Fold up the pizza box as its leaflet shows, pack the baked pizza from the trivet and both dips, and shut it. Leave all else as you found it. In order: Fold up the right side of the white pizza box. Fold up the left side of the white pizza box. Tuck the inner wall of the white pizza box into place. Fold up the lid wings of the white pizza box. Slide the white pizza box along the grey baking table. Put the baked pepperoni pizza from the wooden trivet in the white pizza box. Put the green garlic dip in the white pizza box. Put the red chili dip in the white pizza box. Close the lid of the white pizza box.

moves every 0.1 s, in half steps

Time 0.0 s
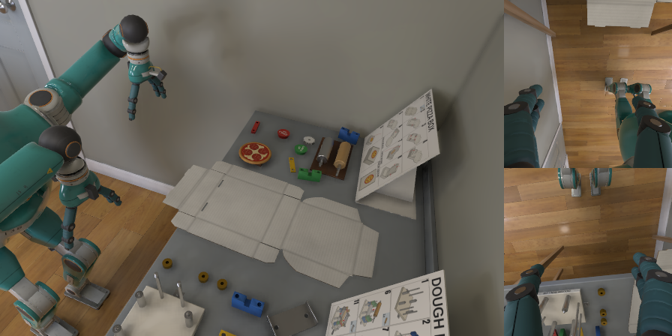C542 R412661375499600500541501591126t500425646i512574647m488574647e374615312 L423645479500600500459500409126t500575645i512426647m488426647e389621534

hold
R500496500 L500496500
R500486500e508510501 L500486500e500490500
R500472500e512508502 L498474500e498474500
R500460500e508496503 L498462500e496464501
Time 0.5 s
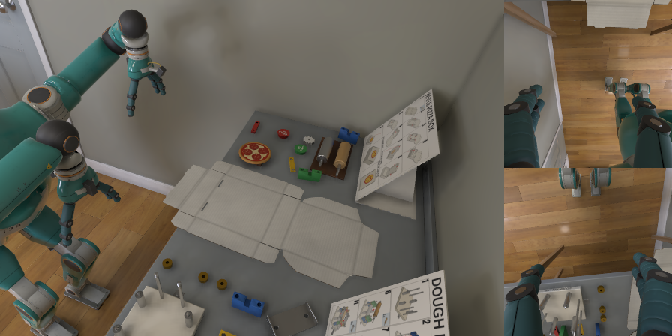C542 R412657375499600500540501591126t500425646i512574647m488574647e375616313 L423640479500600500459500409126t500575645i512426647m488426647e389619534

R498450500500500498500e507486507 L498452500500500498500e500460498
R498450500e505480507 L500450500e498460500
R500452500e501472508 L500452500498500498500e496458501
R500456500e499468506 L498454502e494458503
R500454500e499466508 L492446503499500496500e489456506
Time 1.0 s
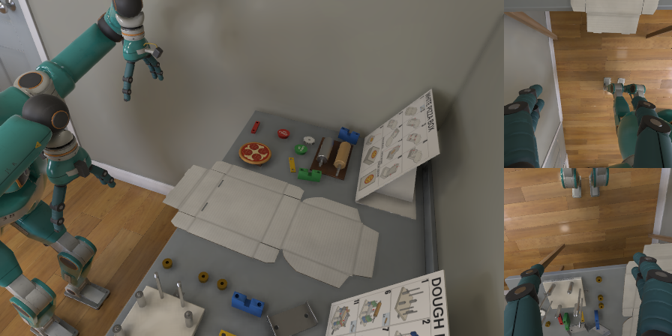C542 R412643375500600500540500592126t500425646i512574647m488574647e376610314 L422627479501600499459499409126t500575645i512426647m488426647e388607534

R500452500e497464507 L488440504497500492500e485454506
R500454500e495464507 L486436504497500492500e483454508
R498454500500500498500e495462507 L487432506497500492500e479452509
R498452500e493460509 L485428508497500490500e477450509
R500454500e491460509 L496448503500500498500e492452503
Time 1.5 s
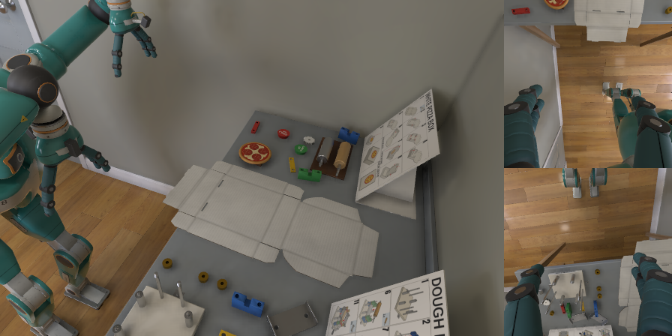C542 R412630375501600499540500592126t500425646i512574647m488574647e374600316 L419609481510599495459500409126t500575645i512426647m488426647e383594536

R500458500e489460510 L521486491508500515500e522454485
R502458500e488462512 L526494486508500517500e527454480
R504462499e488466512 L517480492505500509500e512454488
R500474500500500502500e488476512 L504474497502500502500e495454497
R500492498e489492510 L500486500502500502500e490462499
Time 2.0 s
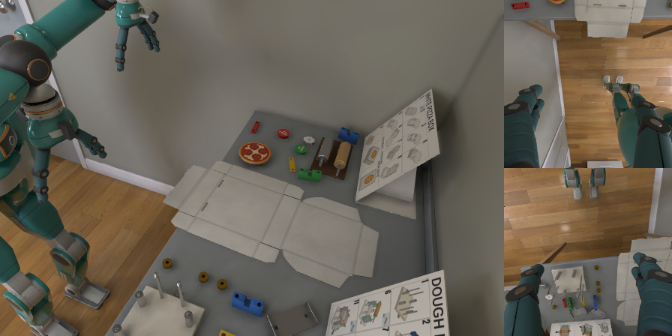C542 R412621375500600499540500592126t500425646i512574647m488574647e371590319 L422604479500600500459500409126t500575645i512426647m488426647e386581533

R502504498500500502500e497506507 L502498500
L504504499
hold
hold
hold
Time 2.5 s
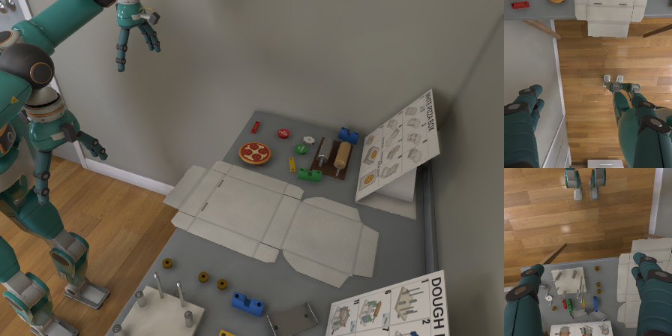C542 R412622375499600500540501592126t500425646i512574647m488574647e371591320 L423605479500600500459500409126t500575645i512426647m488426647e386579533

hold
hold
L502498502500498500500
L503498504
L503500504500496498500
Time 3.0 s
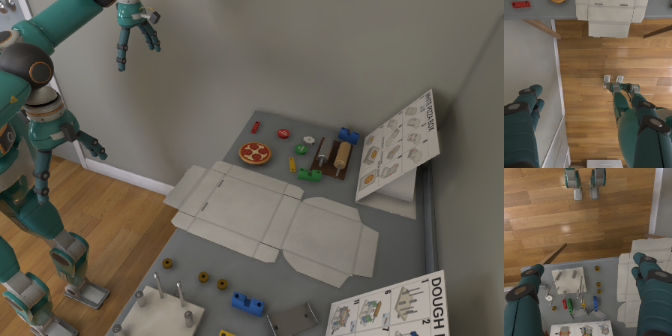C542 R412622375499600500540501592126t500425646i512574647m488574647e371591320 L423605479500600500460500408126t500575645i512426647m488426647e386579533

L503500506
L505500507500496498500
L505502509499494496500
L508504511499492496500
L508504513498492498500
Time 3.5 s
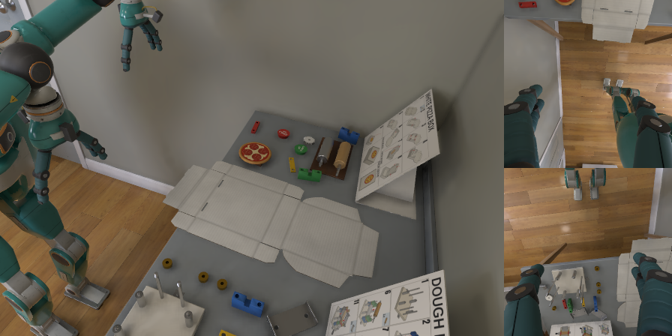C542 R412622375499600500540501592126t500425646i512574647m488574647e371591320 L425605482502600500466501406126t500575645i512426647m488426647e384579534

L508504515498492498500
L510504515497490496500e494508511
L510506517497490496500e495514511
L512508516497490496500e493514509
L513512518497488496500e492512511
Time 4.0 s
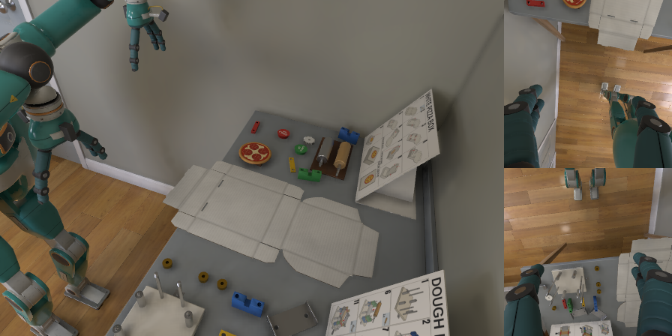C542 R412622375499600500540501592126t500425646i512574647m488574647e371591320 L428608486505600497474499403126t500575645i512426647m488426647e382581537

L515514518495488497500e492516511
L515512518493488497500e494518511
L515518518494488499500e495520511
L516518516493488497500e495522511
L518522514493488497500e497526510
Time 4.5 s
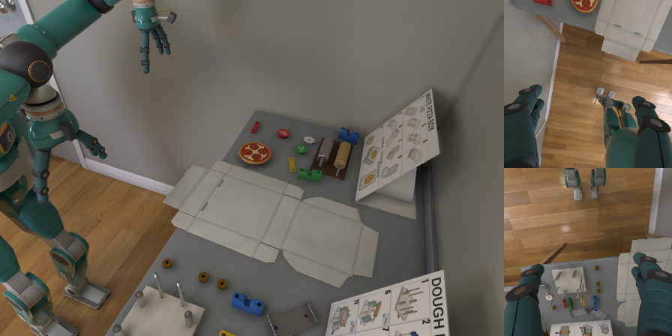C542 R412622375499600500540501592126t500425646i512574647m488574647e371591320 L432613490507599492485493401126t500575645i512426647m488426647e380586540

L520528513492488499500e501528508
L522528509492490499500e501528508
L523530507492490499500e505530505
L522532501492492499500e510532503
L524536497490492501500e512538502
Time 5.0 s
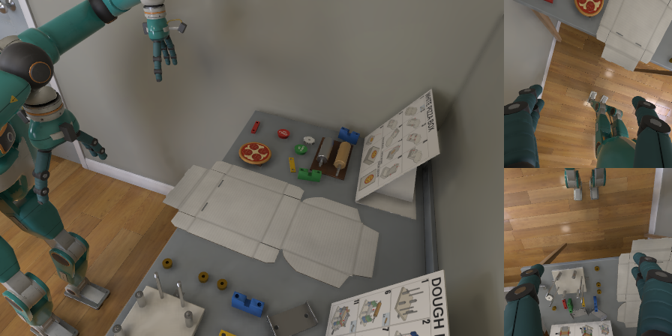C542 R412621375499600500540501592126t500425646i512574647m488574647e371591320 L438621491508598485494485401126t500575645i512426647m488426647e381595541

L525536490490494501500e518534497
L526540486492496503500e521536495
L525538480492496501500e523534493
L526540472490498501500e525534490
Re502504500 L527538466492500501500e528532486
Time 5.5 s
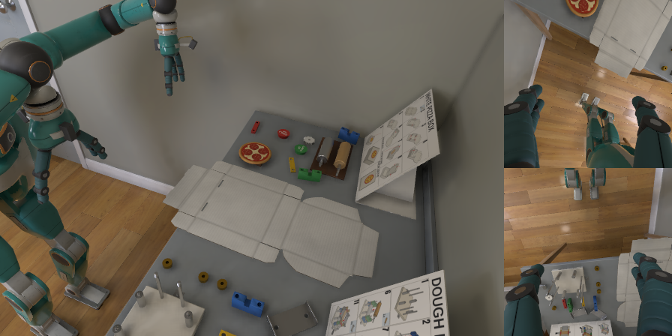C542 R412622375499600500540501592126t500425646i512574647m488574647e371591320 L445632484506597477497477403126t500575645i512426647m488426647e387603540

Re500504500 L527538460494500503500e534534481
L525532452494502501500e537526477
L525536448494504503500e535526477
L524532444496506503500e538522472
L522528440498506500500e538518470
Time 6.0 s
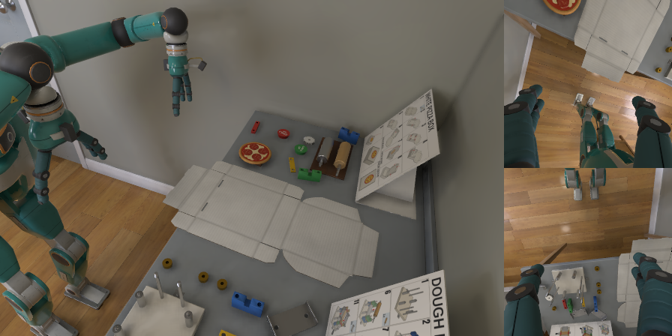C542 R412622375499600500540501592126t500425646i512574647m488574647e371592320 L452641470503596473494473404126t500575645i512426647m488426647e397611533

L519524437498506498500e538512468
L519522435500508498500e538506466
L517518433500510498500e541502462
L515512433502510498500e539496460
L513512434504510497500e537492460
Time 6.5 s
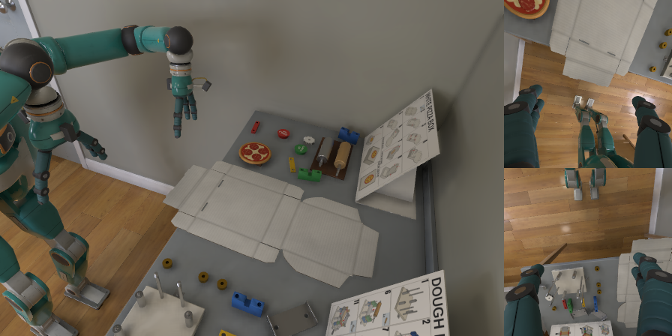C542 R412621375499600500540501592126t500425646i512574647m488574647e371592320 L456646451502596474485474405126t500575645i512426647m488426647e408612523

L511504436505510495500e535486461
L508508440505510495500e533486461
L508502442505510493500e529482462
L506498447507510493500e527476460
L505498449509508491500e525474460
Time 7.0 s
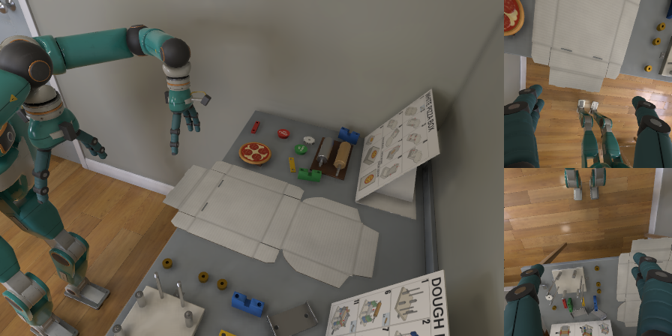C542 R412621375500600500540501592126t500425646i512574647m488574647e371591320 L458647436505598480474482405126t500575645i512426647m488426647e417607512

L505498453509508491500e523474462
L506496457507508491500e519472465
L507492463507508491500e516470467
L505488467509506491500e514470468
L504492471509506491500e512472470
